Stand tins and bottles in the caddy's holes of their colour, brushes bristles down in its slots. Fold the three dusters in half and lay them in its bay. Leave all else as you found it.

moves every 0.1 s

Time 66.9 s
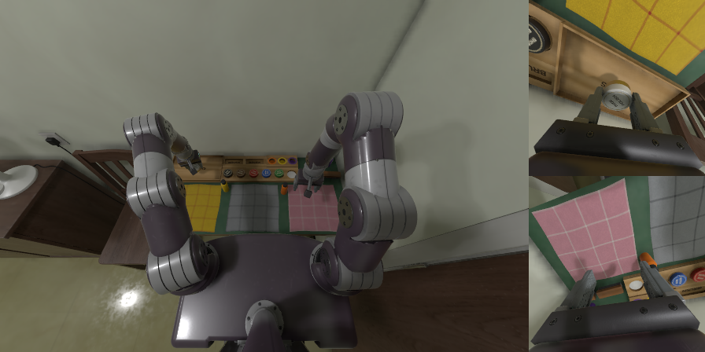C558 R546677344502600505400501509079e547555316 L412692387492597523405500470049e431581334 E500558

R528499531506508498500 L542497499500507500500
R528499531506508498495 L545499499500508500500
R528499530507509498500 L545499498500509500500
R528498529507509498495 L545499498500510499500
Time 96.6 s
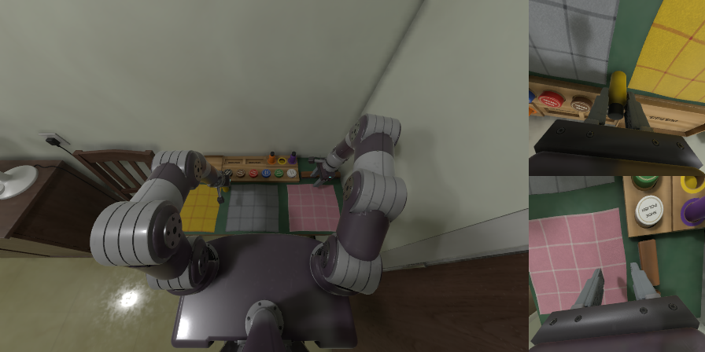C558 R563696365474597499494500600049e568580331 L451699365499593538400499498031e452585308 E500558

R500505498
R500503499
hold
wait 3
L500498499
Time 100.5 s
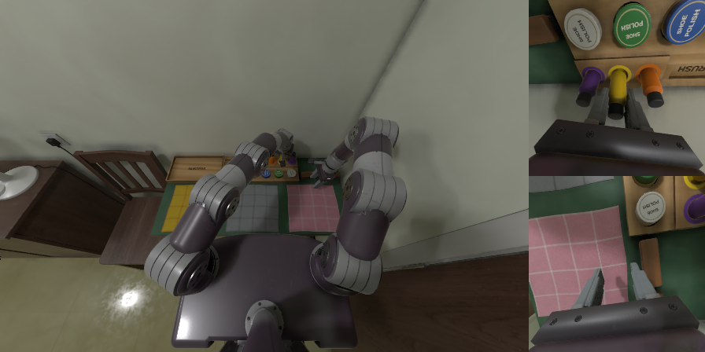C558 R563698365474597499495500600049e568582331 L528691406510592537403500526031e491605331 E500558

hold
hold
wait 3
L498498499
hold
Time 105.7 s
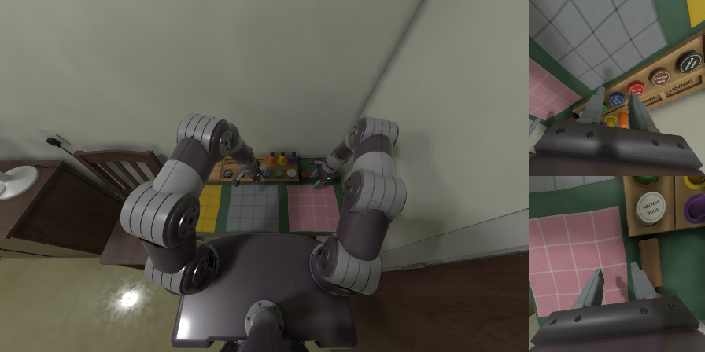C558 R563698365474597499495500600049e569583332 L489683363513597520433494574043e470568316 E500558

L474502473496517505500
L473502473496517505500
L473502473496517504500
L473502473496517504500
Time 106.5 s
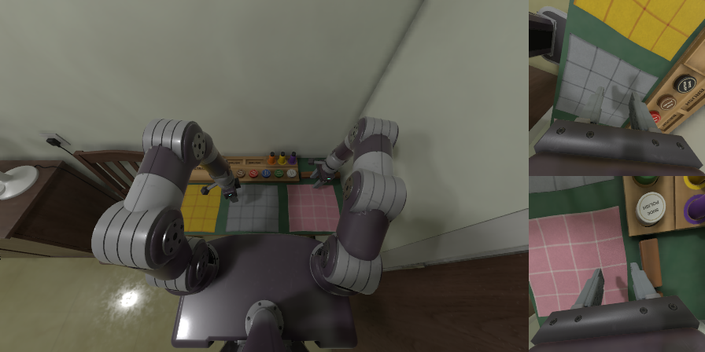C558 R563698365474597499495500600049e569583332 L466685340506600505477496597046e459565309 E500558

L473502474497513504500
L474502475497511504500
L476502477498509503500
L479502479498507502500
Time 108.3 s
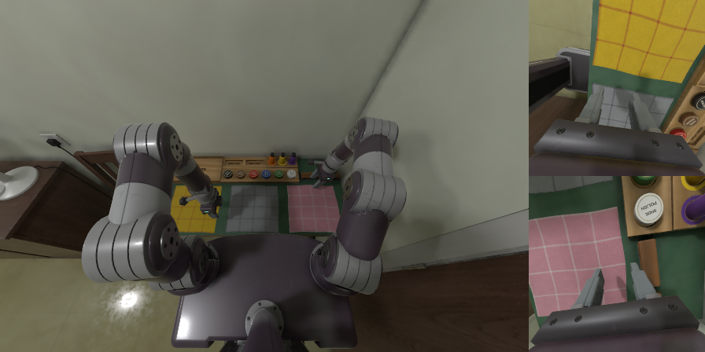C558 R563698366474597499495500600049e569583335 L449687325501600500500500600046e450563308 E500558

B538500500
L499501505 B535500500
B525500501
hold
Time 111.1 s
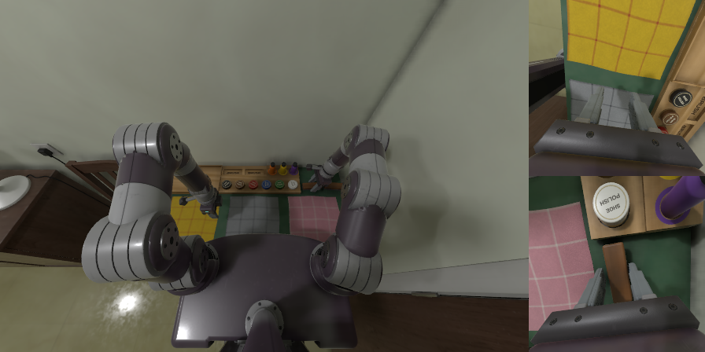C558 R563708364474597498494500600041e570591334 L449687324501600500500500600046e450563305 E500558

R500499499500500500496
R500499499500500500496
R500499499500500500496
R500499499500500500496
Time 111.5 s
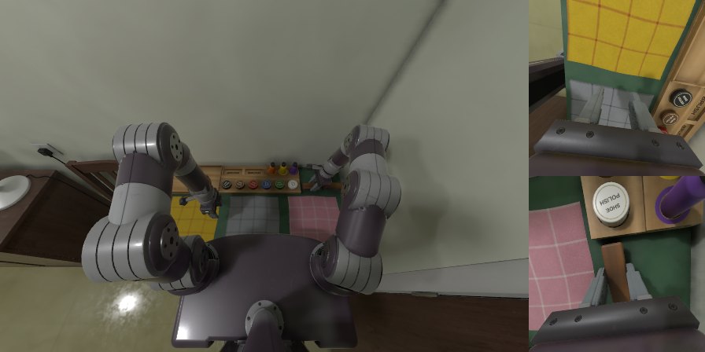C558 R563708364474597498494501600034e570591334 L449687324501600500500500600046e450563305 E500558

R500499499500500500496
hold
R499499499501500500496
hold
hold
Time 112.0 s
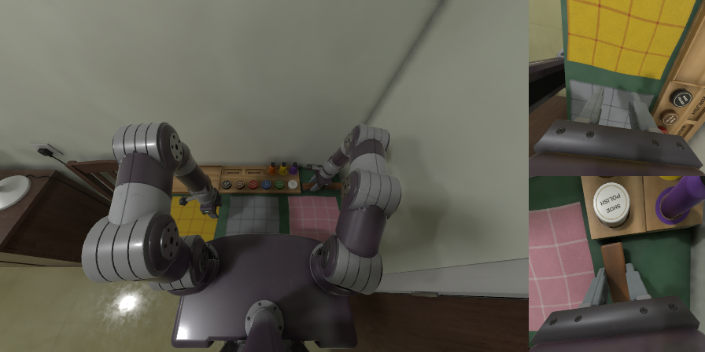C558 R563708364474597499494500600033e570591334 L449687324501600500500500600046e450563305 E500558

hold
R500499500500500500505
hold
R500498499
R500496499
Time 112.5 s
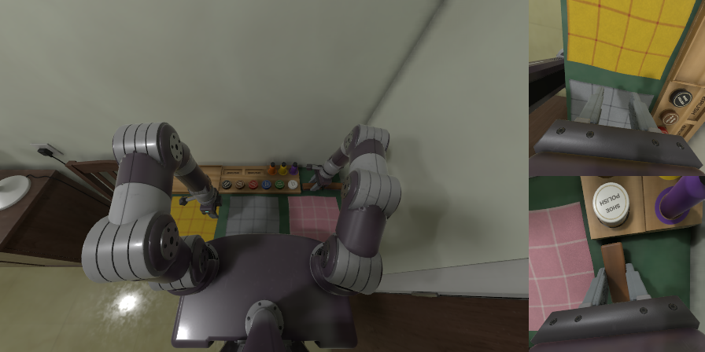C558 R563708364474597498494500600033e570591334 L449687324501600500500500600046e450563305 E500558

R500492499
R499488499
R499482499
R497477499
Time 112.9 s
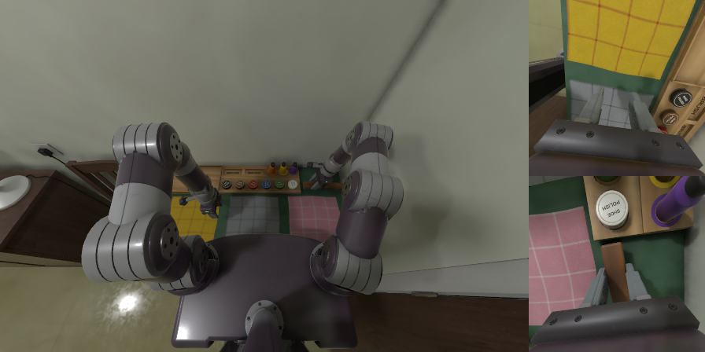C558 R563703364474597499495500600033e569587333 L449687324501600500500500600046e450563305 E500558

R489476499
R479478499
R469487500
R461495500
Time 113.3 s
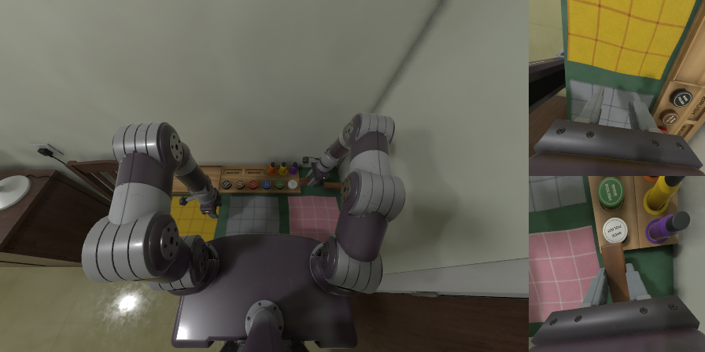C558 R554695365475597499494500600033e563579332 L449687324501600500500500600046e450563305 E500558

R458498500501500501500
R456499500502501501500
R456499500
R457499500502501501500
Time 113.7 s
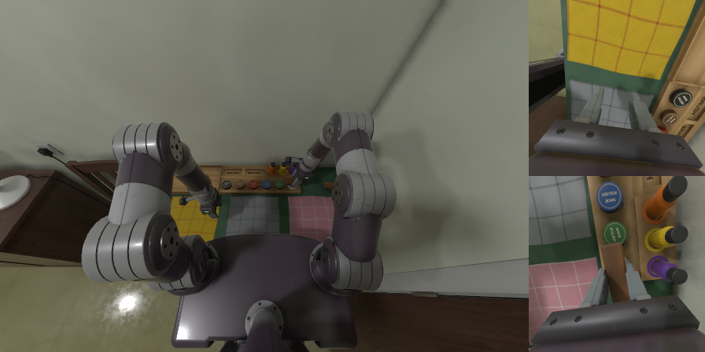C558 R538695365474597500495499600033e550578332 L449687324501600500500500600046e450563305 E500558

R456499500
R457499500502501501500
R457499501502501500500
R456499501502501500500
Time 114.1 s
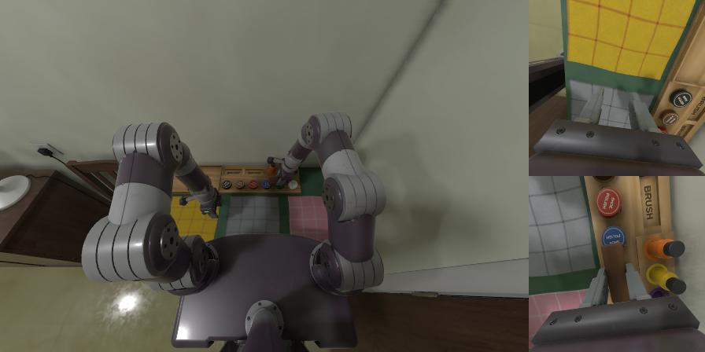C558 R516695365475597503497496600033e537578331 L449687324501600500500500600046e450563305 E500558

R456499501502501501500
R456499500502501501500
R457498502503501501500
R458499505
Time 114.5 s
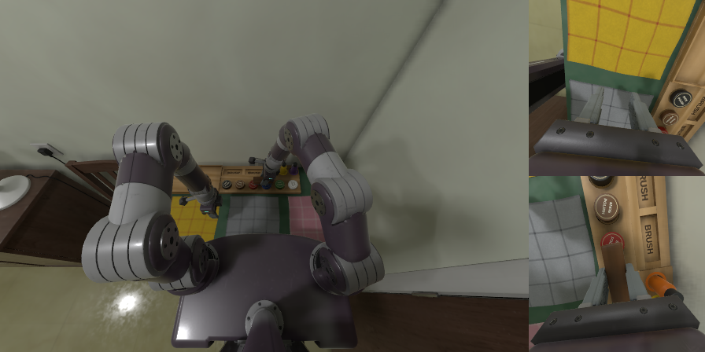C558 R500695366475597506498493600033e525579329 L449687324501600500500500600046e450563305 E500558

R459499510502501501500
R460499515
R461498520502500501500
R463499522
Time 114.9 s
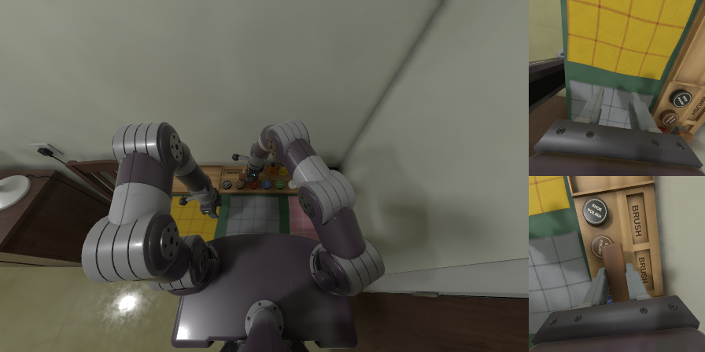C558 R479695372474596509499491600033e515584329 L449687324501600500500500600046e450563305 E500558

R465499523
R468499523501501500500
R471499522
R473500520501500501500
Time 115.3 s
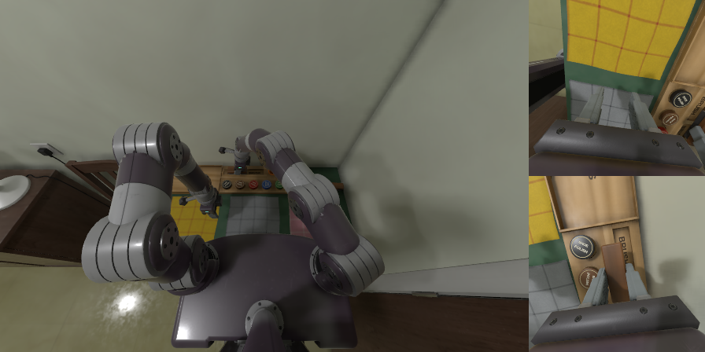C558 R466695381475596509499491600033e508596331 L449687324501600500500500600046e450563305 E500558

R480505515
R486511510
R493512505
R498511502
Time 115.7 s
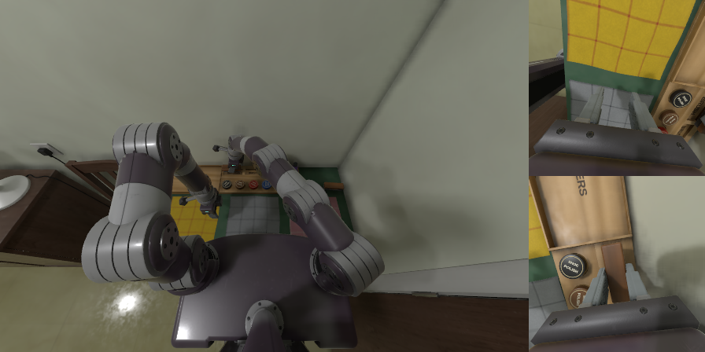C558 R457699387474596509499490600033e506609331 L449687324501600500500500600046e451563305 E500558

R501507501
R501503500
hold
hold
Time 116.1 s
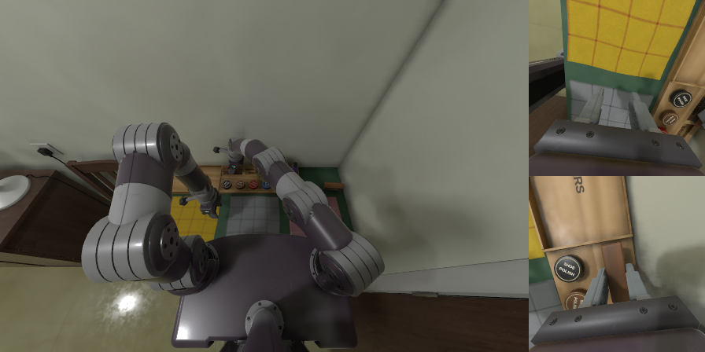C558 R457701387474596510499490599033e506612331 L449687324501600500500500600046e450563305 E500558

hold
R502499499
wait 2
R502500499
R502502498
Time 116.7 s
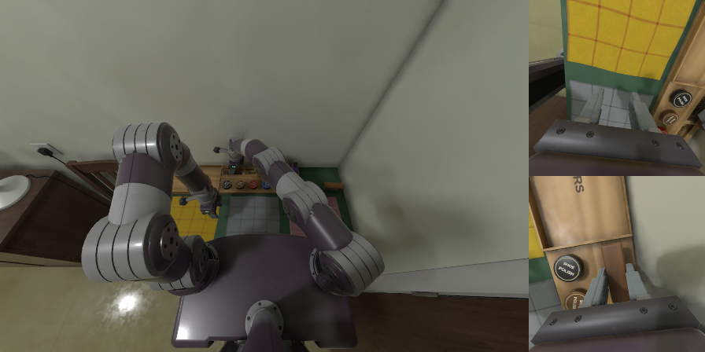C558 R457701387474596510499490599033e506612331 L449687324501600500500500600046e450563305 E500558

R503504498
R502504498
R502504498
R501504499
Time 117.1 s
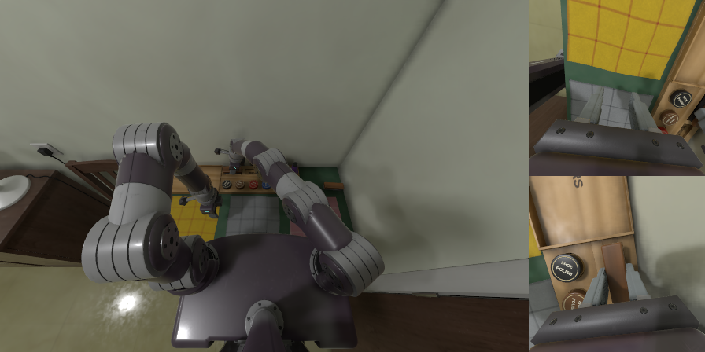C558 R458704387474596510499490599033e506613331 L449687324501600500500500600046e450563305 E500558

R501504499
R501503499
R501501499
hold
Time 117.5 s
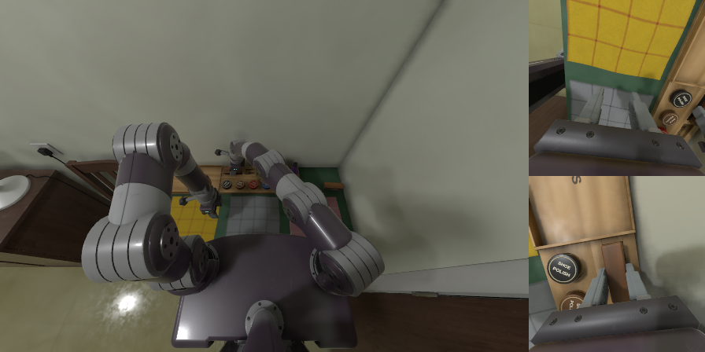C558 R458706387474596510499490599033e506615331 L449687324501600500500500600046e450563305 E500558

hold
R501500499
R501501499500500500511
hold
hold
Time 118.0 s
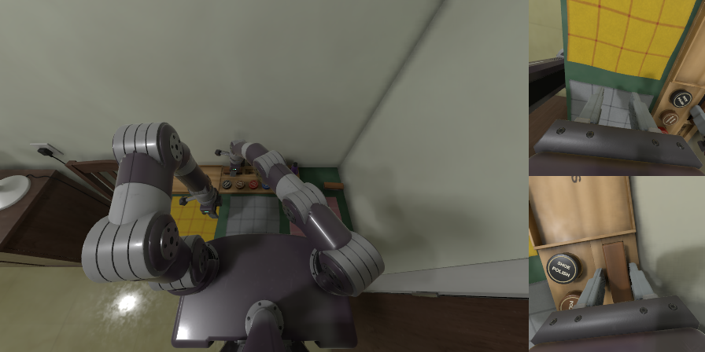C558 R458706387474596510499490599044e506616331 L449687324501600500500500600046e450563305 E500558

hold
hold
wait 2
R501498499
R501496499
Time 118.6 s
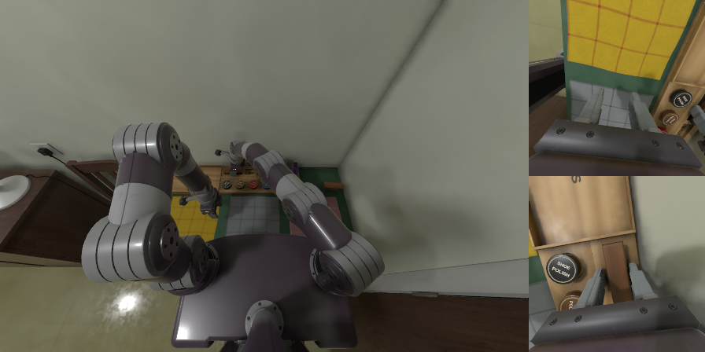C558 R458706387474596510499490599044e506616331 L449687324501600500500500600046e450563305 E500558

R501492498
R501488498
R501483497
R504480496
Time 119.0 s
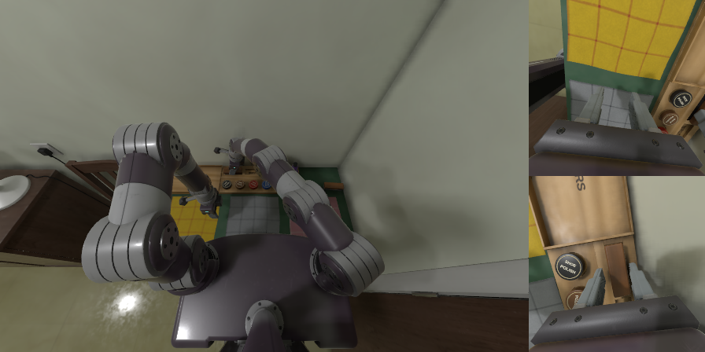C558 R458701386474596510499490599044e506610331 L449687324501600500500500600046e450563305 E500558

R511480491
R519482485
R528489480499500499500
R534496476499501498500
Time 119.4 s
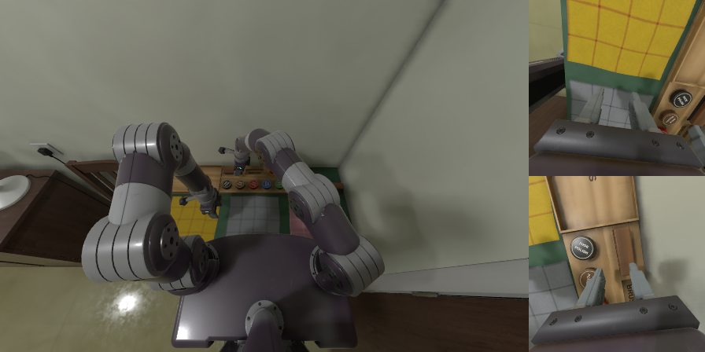C558 R466695381474596510499490599044e509594330 L449687324501600500500500600046e451563305 E500558

R537500475499501497500
R539500475498501496500
R542500476498501495500
R545500479498501495500
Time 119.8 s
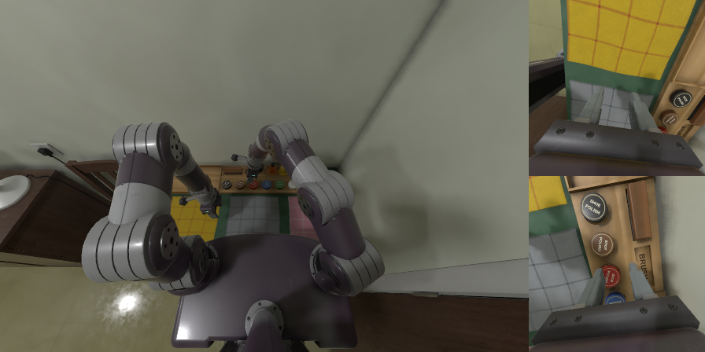C558 R485695369480598509501491600044e515583329 L449687324501600500500500600046e450563305 E500558

R546500485497501495500
R548500490497501494500
R549500494498502494500
R549500497498502494503
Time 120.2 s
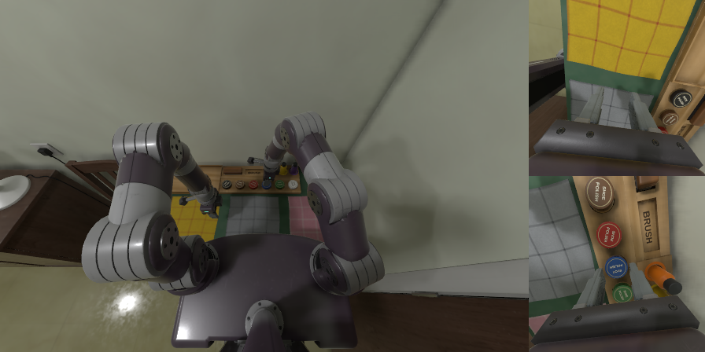C558 R503694366487599506502494600044e524578330 L449687324501600500500500600046e450563305 E500558

R549500498498501494500
R550500499498501494500
R550500499498502494500
R550499499498502494500
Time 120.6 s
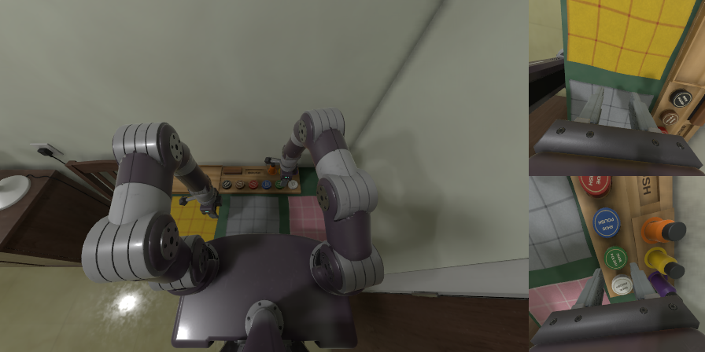C558 R524695365495600503504497600047e535576332 L449687324501600500500500600046e450563305 E500558

R549499498498501495500
R549499498498501495500
R549499499499502495500
R549499499499502495500
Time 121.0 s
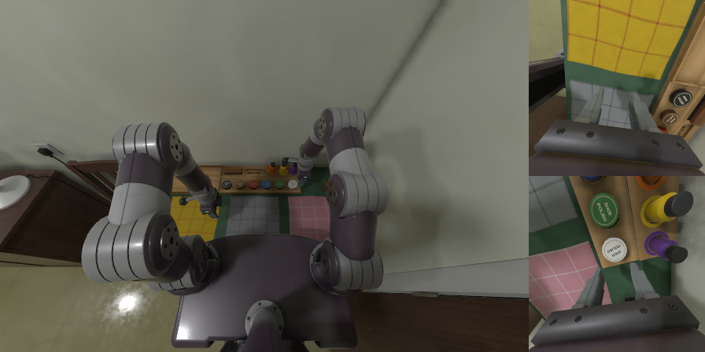C558 R548694365502600501506499600047e546575333 L449687324501600500500500600046e450563305 E500558

R548499499499501496500
R549499499499500497500
R549499500
R547499499
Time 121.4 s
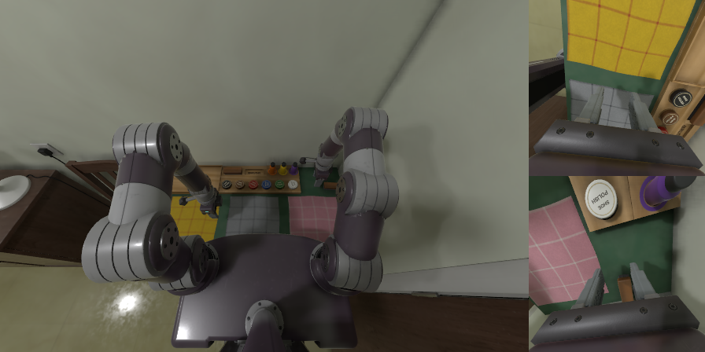C558 R566694365504600499507500600047e559576332 L449687324501600500500500600046e450563305 E500558

R546499499
R542500499
R539502499
R533504499
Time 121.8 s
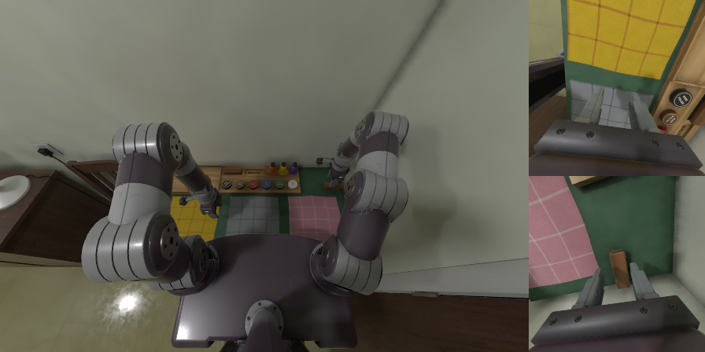C558 R586695365504600499507500600047e571578331 L449687324501600500500500600046e450563305 E500558

R524510499
R515514499
R507514500
R502511500
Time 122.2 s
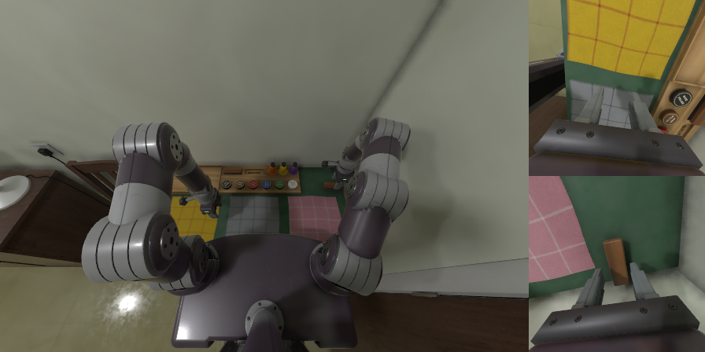C558 R591701365505600499507500600047e576583332 L449687324501600500500500600046e450563305 E500558

R500506499
R500502499
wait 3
R499499499
hold
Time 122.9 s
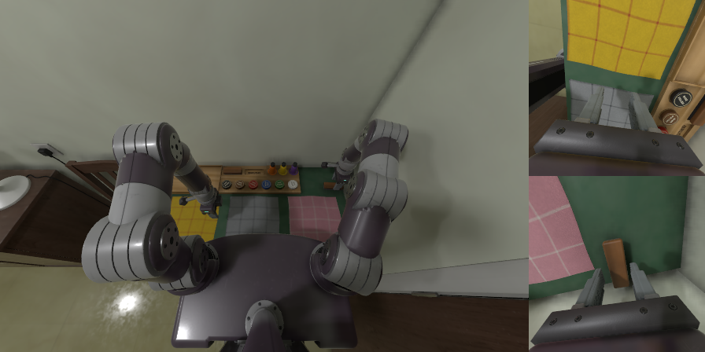C558 R592702365505600499507500600047e576585332 L449687324501600500500500600046e450563305 E500558

R498499499
hold
hold
hold
R499501500
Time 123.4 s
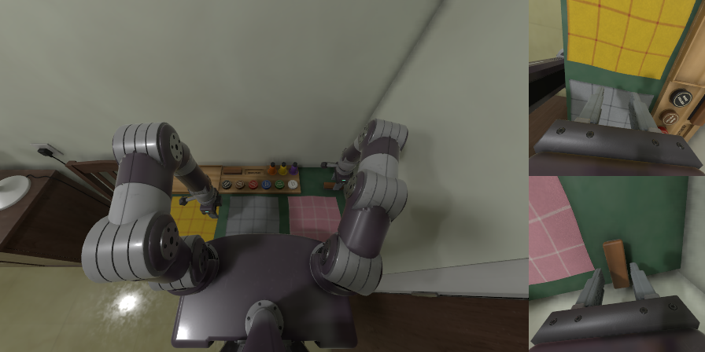C558 R591702365505600499507500600047e576585332 L449687324501600500500500600046e450563305 E500558

R499504500
R499506500
R498508500
R498509500
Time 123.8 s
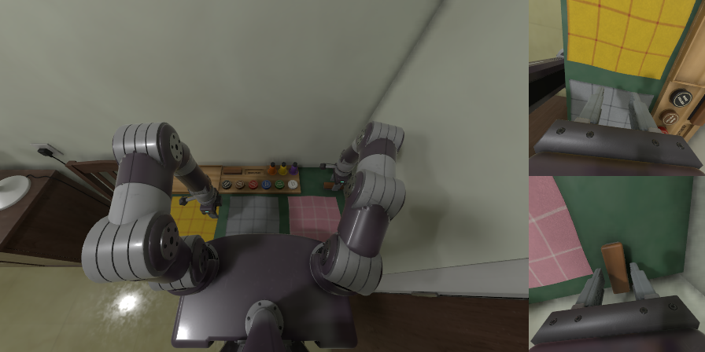C558 R591706365505600499507500600047e576588333 L449687324501600500500500600046e450563305 E500558

R499509500
R500507499
R500504499
hold
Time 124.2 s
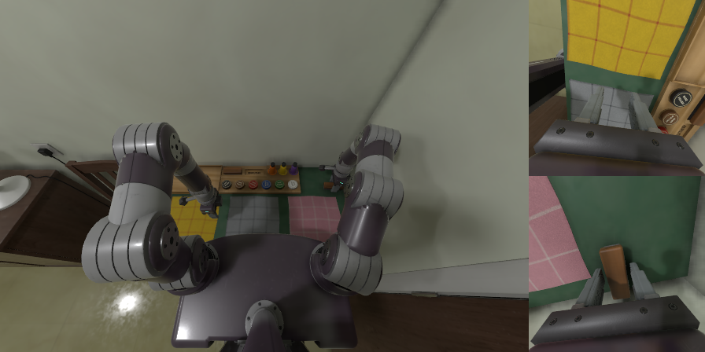C558 R591709365505600499507500600047e576591334 L449687324501600500500500600046e450563305 E500558

hold
R499499499500500499496
hold
R500499499500500500496
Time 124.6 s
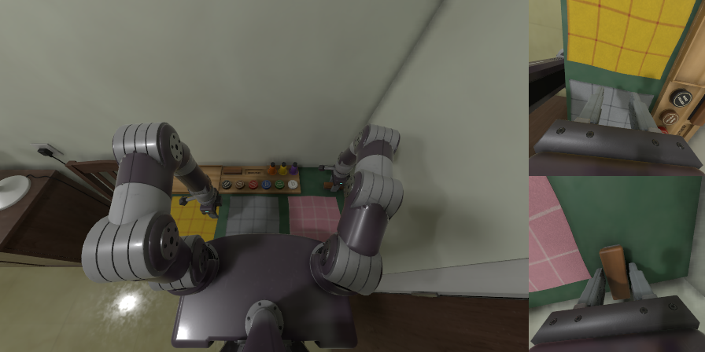C558 R591709365506600499507500600039e576591334 L449687324501600500500500600046e450563305 E500558

hold
R500499499500500500496
hold
R499499499500500500496
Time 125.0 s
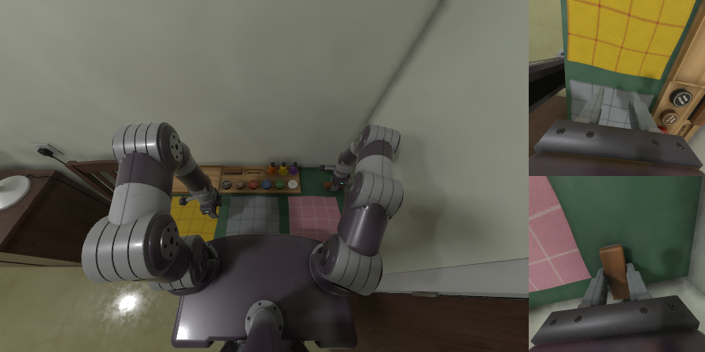C558 R591709365505600499507500600033e576591334 L449687324501600500500500600046e450563305 E500558

hold
R500499499500500500496
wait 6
R500499500
hold
hold
R500499499
hold
R500498499
R500496499
